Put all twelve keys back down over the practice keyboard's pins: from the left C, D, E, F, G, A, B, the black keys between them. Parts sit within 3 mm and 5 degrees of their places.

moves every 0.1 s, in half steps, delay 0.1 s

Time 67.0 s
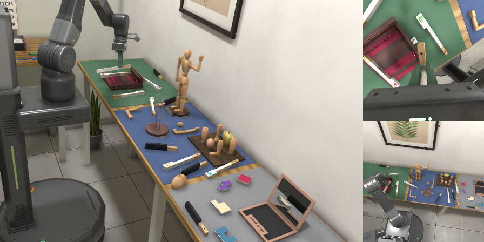C529 R439664686502599484506484402012e404537649

R494516588504468524500
R498524586507470523500
R503536582509470523500
R507548580509470523500
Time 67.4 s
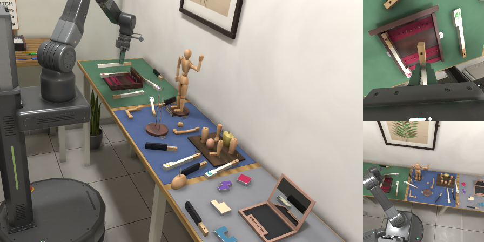C529 R439669705488598486531490405012e410547661

R508554562510476518500
R507554538507484511500
R505540515504492505500
R502522504
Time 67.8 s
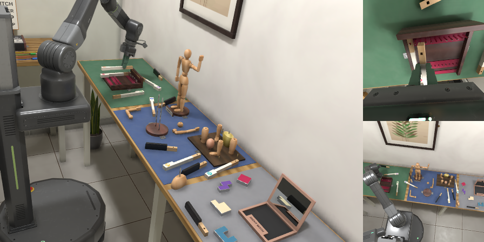C529 R440680717478597488546499411012e415558671

R499506497503500499500
hold
R499498497
hold
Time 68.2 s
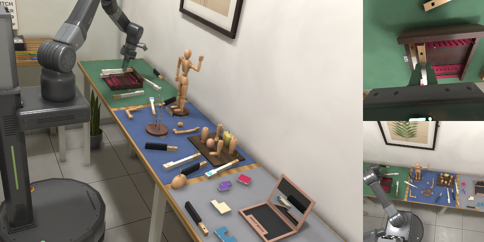C529 R440682717479597489547500411012e415558671

hold
hold
R500498496
R502498494
hold
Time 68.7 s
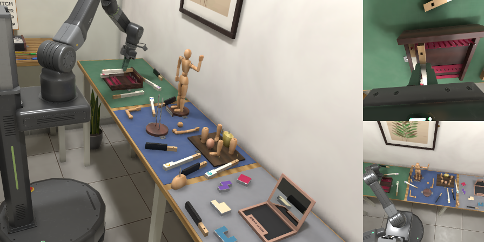C529 R440682717479597489546500411012e415558671

hold
hold
R499498497510500504500
R498500496516502508500
R499498494515502507500
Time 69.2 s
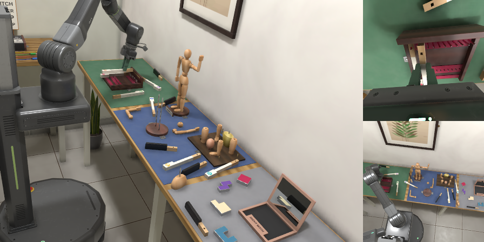C529 R440683717477597493546505411012e416557669

R499498497
hold
hold
hold
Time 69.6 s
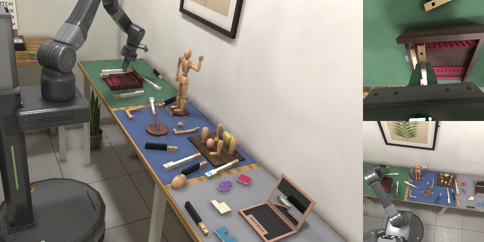C529 R440683717475597497545509411012e417556669

R499500497
R499504497
R499508497502500501500
R498510499
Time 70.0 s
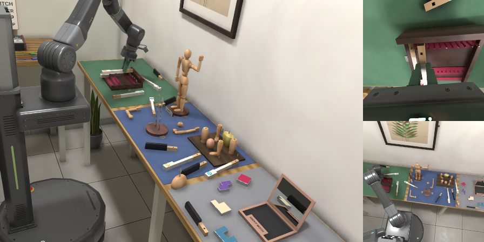C529 R440684717475597498545510411012e417557669

R499510497
R499508497
R499508497
R499510497
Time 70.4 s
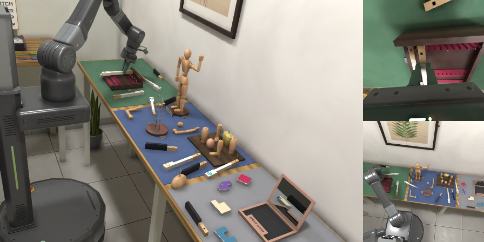C529 R440686717474597498545510411012e418558670

R498510499
R499510497
R499510497
R499510497
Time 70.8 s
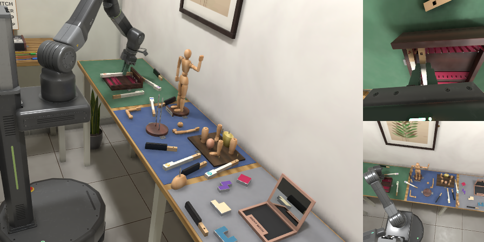C529 R440689717474597498545510411012e418560671

R499510497
R499508497
hold
hold
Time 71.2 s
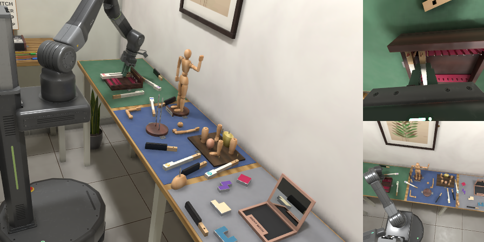C529 R440691717474597498545510412012e419561672

hold
R498498499500500500510
R498498499500500500504
hold
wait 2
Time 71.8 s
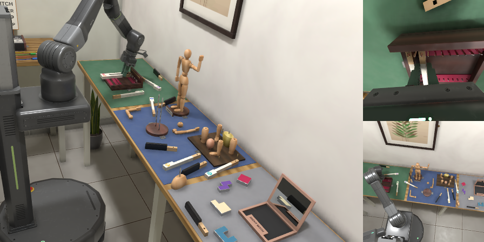C529 R440691717474597498545510411021e419561672

hold
hold
hold
R499482497
R503464495
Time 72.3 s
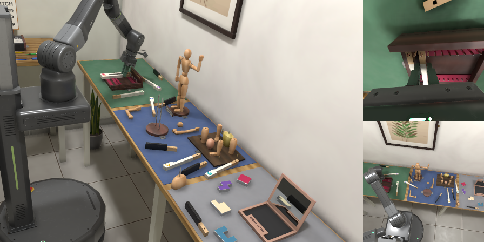C529 R440690717474597498545510411016e419561672

R516458479500500493500
R532460461500498486512
R548460438500498477500
R563458422501496472500
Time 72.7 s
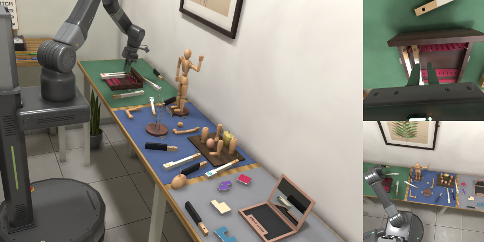C529 R447681710484599498547506412016e417552664

R569458413503496469500
R567460412505494470500
R564462410506492471500
R560464408508492472500
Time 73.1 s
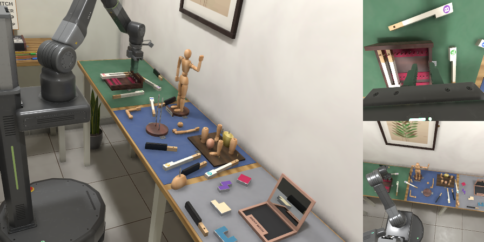C529 R461673691505600501551498414028e417541651

R557466406511492471500
R554468404513490472500
R550472402515492476500
R549478403518494478500
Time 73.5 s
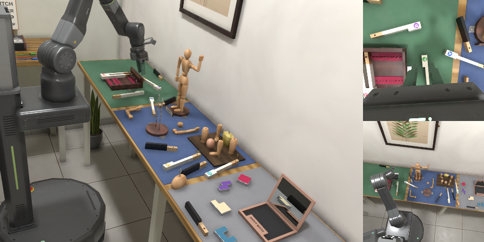C529 R471667674522597510556496417028e416535639

R549482403523496479500
R552484403523498479500
R555484402523502479500
R555482405524506480500
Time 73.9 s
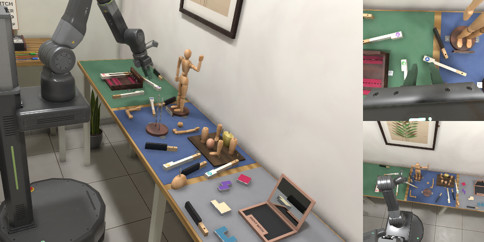C529 R483663651537589527557501418028e421530622

R558480404522508481500
R561478404517510480500
R559476402516510479500
R557476401513510480500
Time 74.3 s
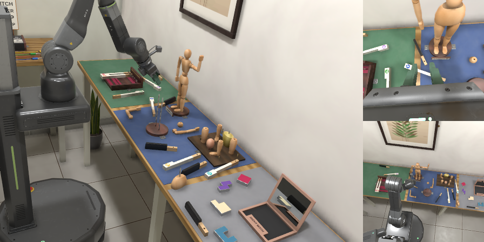C529 R495659631551578536552506415028e428530610

R555476402511508483500
R552476403507506485500
R548478401504504486500
R547482399502502489500
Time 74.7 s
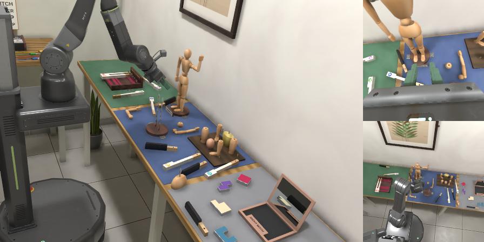C529 R505655612560570538549505413028e433531600

R548488398500500493500
R548494398499498494500
R547502399498496496500
R544510400495494497500
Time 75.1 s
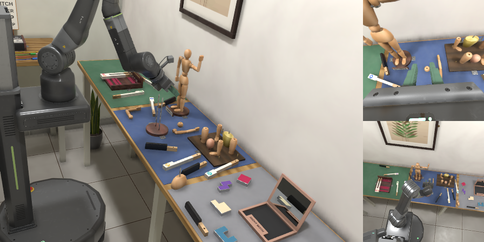C529 R515653590563567539550503413028e437534584

R543518402494494498500
R540524402494494501500
R536532402496494502500
R530538403496492502500
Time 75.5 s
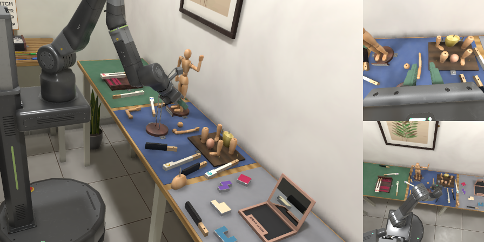C529 R526659566561569540555500416028e445543564

R525544404495492504500
R519550406494494506500
R512554406494494506500
R506558407495492504500
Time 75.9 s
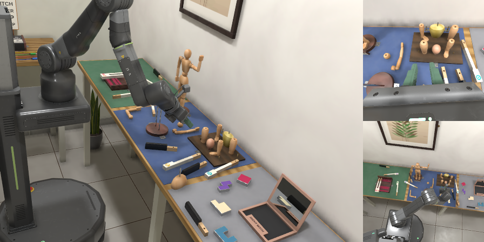C529 R530668548556572540559499419028e449551552

R500564410494494506500
R497566418496494507500
R495556440497496505500
R494542461498498503500
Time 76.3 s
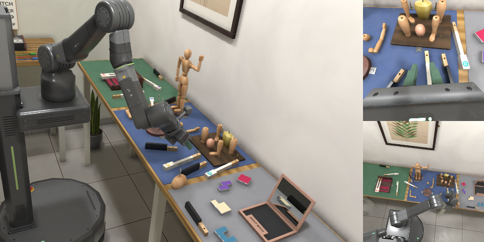C529 R530683528551576541563500422028e453567535

R495522482
hold
hold
hold
hold
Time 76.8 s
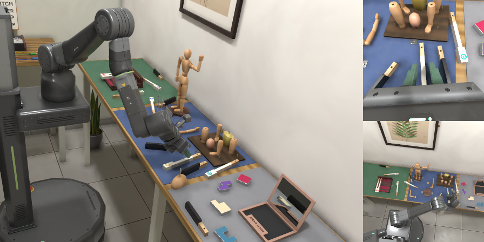C529 R529686526550576541563500422028e453570533

hold
R500498504
R498498506
hold
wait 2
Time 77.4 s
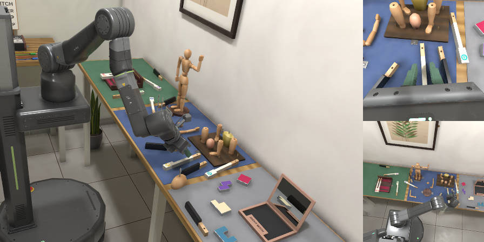C529 R529686527550576541563500422028e453570534

R497514501
R496528500
R496534500
R497530501
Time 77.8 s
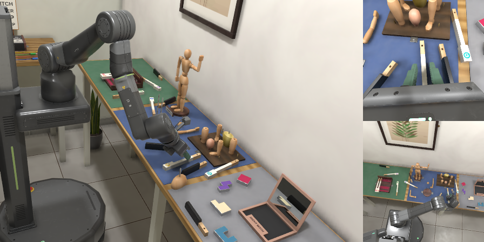C529 R529691526550576541563500422028e454573532

R499520502
R499510502
hold
hold
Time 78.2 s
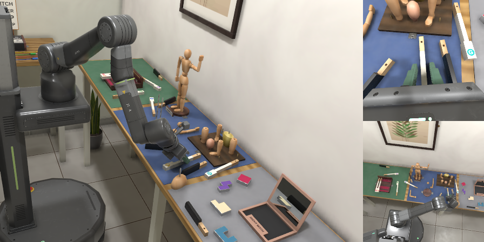C529 R529694526550576541563500422028e456575532

R499498502500500500472
hold
hold
hold
hold
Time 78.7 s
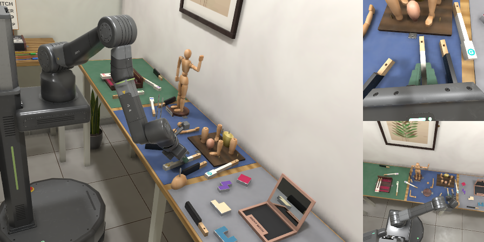C529 R529694526550576541563500422012e456575532

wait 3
R497486501
R498472503
R499448513499500502500
R496428528501502503500
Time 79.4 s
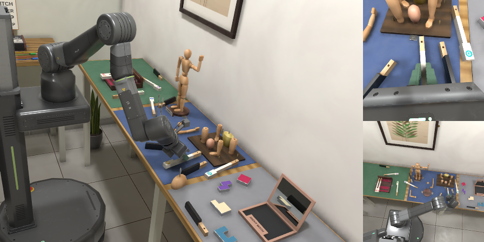C529 R529689527550577540563500422011e454571534

R493416548501504506500
R489412562500506507500
R485414573500506507500
R480418580500506507500
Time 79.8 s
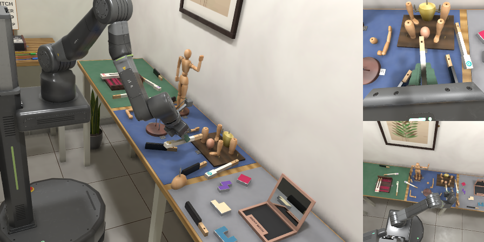C529 R528673537548579539560503420011e450559542

R476426584500506507500
R471430588500508507500
R467436590500508507500
R464440591498508506500
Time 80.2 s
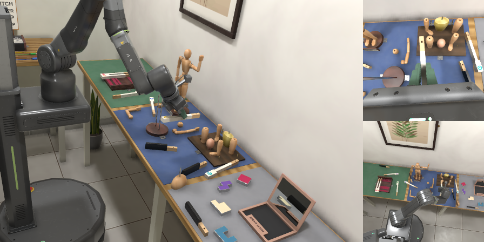C529 R522656558546581536555506417011e439540561

R459446592500508504500
R455450594500506504500
R452454595500506504500
R449460596500508504500
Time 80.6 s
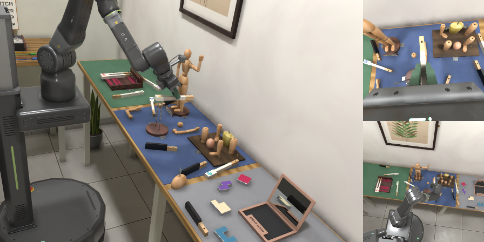C529 R513645578545583532550507414011e427530575

R448466597501508503500
R448472597501506503500
R447478599501506503500
R446482601
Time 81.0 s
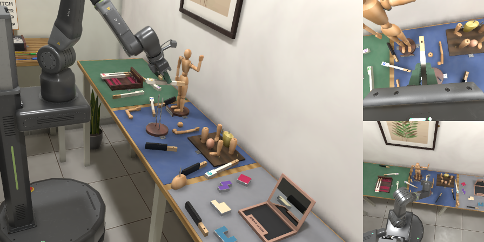C529 R503640596545584530545507411011e417525584

R448488602500504500500
R449494603499504497500
R451500604498502496500
R452506602498502496500
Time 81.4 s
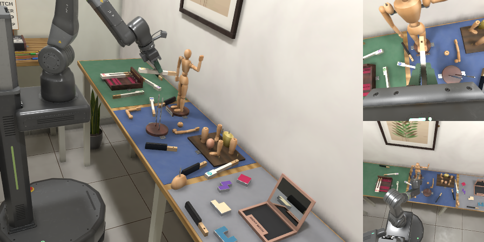C529 R491638620547584527542506410011e404521594

R453514601497500493500
R453522601495498492500
R451528597492498490500
R450534594489498488500
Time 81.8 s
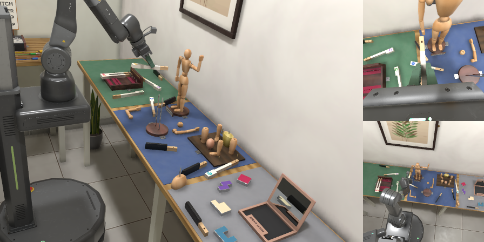C529 R482643641551583523542499409011e404522601

R449538593490496486500
R449538593491496487500
R449538593495496490500
R450538594497496493500
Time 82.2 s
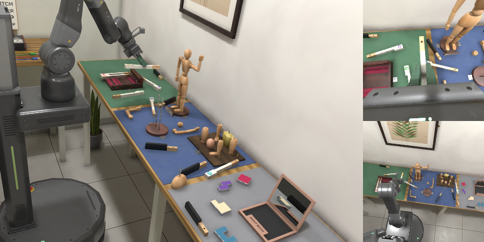C529 R471651661558579518543489411011e410525616

R450538594500496496500
R446538594504496498500
R444540592507498497500
R442542589507498500500
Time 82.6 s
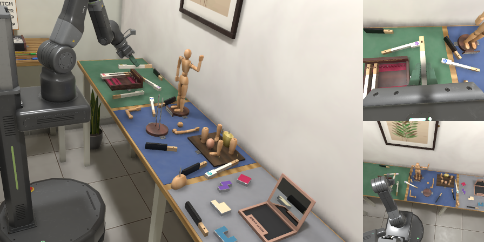C529 R461659679560577520545488411011e412530631

R437544585509498501500
R433546581510498504500
R432552575510498504500
R433556569510498504500
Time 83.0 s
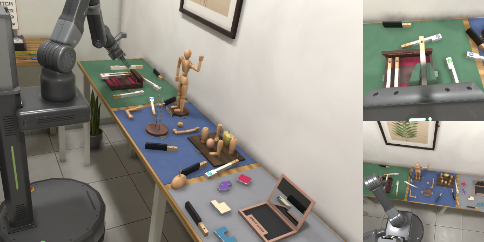C529 R446670699559576526546495411011e407540653

R443558554507498504500
R457554534507498504500
R476538516
R493518503
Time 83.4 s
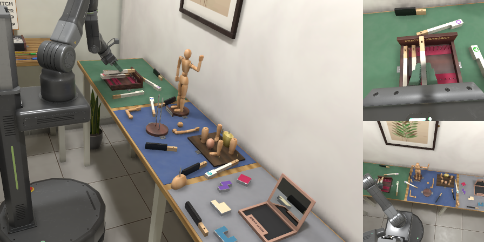C529 R437681708557576530547500412011e404548664

R499504497
hold
hold
hold
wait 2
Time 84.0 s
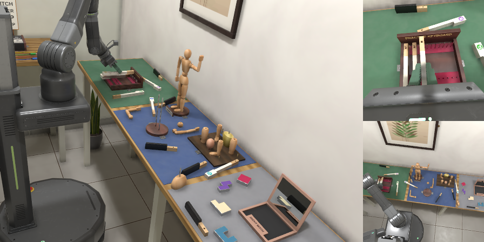C529 R437682708557576530547500412011e405550666

R500498496
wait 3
R502500497
R504502498
R503504499
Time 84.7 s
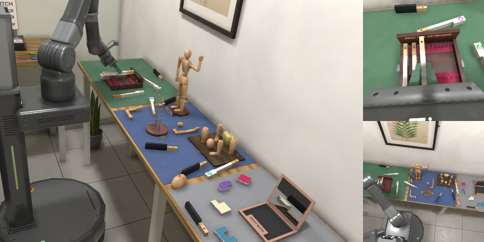C529 R437682708557576530547500412011e405550666

R501506498
R499508497
R499510497
R499512497
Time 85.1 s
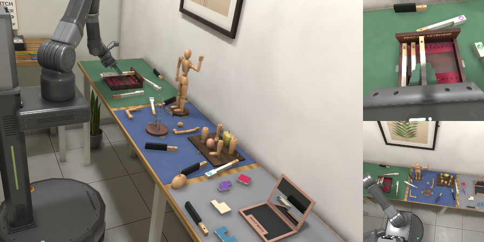C529 R437684708557576530547500412011e406552668

R499512497
R499510497
R499510497
R499510497
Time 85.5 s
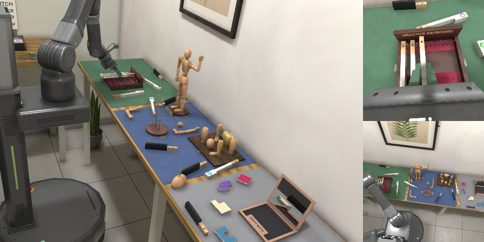C529 R437687708557576530547500412011e407554670

R499510497
R499510497
R499510497
R499506497
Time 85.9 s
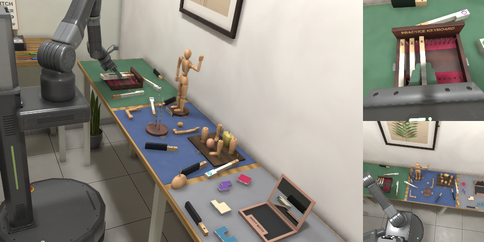C529 R437689708557576530547500412011e408556671

R499502497
hold
hold
R499498497500500500510
R499498497500500500505
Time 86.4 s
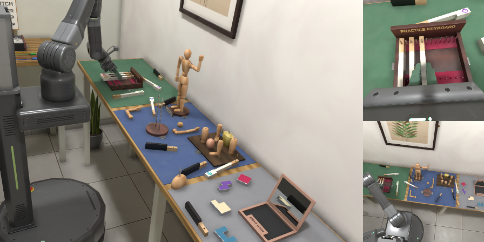C529 R437690708557576530547500412011e408556672

hold
hold
hold
hold
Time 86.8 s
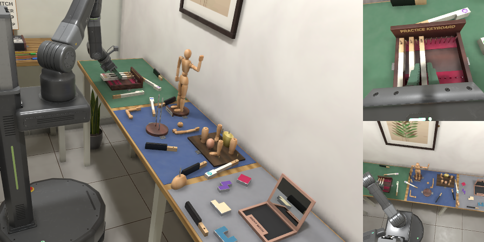C529 R437690708557576530547500412016e408556672

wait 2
R499482497
R502464497500502500500
R512456484500512500500
R525460471501522498512
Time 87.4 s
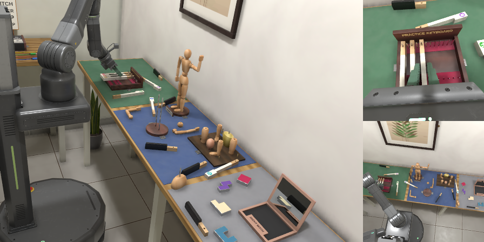C529 R438685707557576529545500411016e407553669

R533468459501532498500
R535476451501538498500
R531480446501538498500
R531484444501538498500
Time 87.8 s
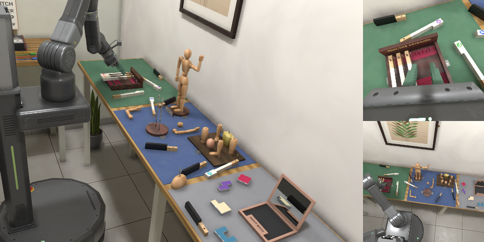C529 R445679697564576513520500402028e404547664

R526488443500540500500
R522494446500540500500
R519496451500540500500
R514498455499540502500
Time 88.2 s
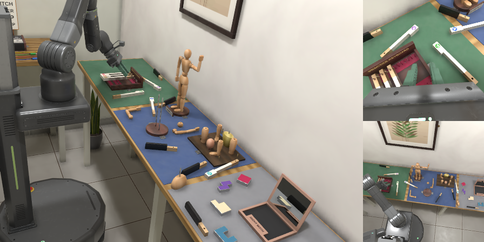C529 R450677686565576495491501400028e403546663

R511502460501538503500
R510504466502538501500
R508504472500540500500
R506504480500540500500
